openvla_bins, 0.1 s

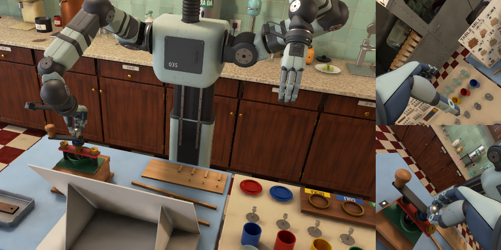R -352 17 1035, -5 86 51, 18 -50 85, 19, tips 13 24 104, 20 56 105, 5 56 105, -8 36 47. L 241 -88 831, -6 86 51, 25 -48 84, 81, tips 13 10 103, 18 -89 104, 3 -89 105, -11 -90 102. Base. Camera 776, 6 -86 -51

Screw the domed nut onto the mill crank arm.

128 128 128 128 128 128 15 128 128 128 128 128 128 128 128 128 128 128 128 128 128 128 128 128 128 255 128 128 128 128 128 128 128 128 128 128 128 128 128 128 128
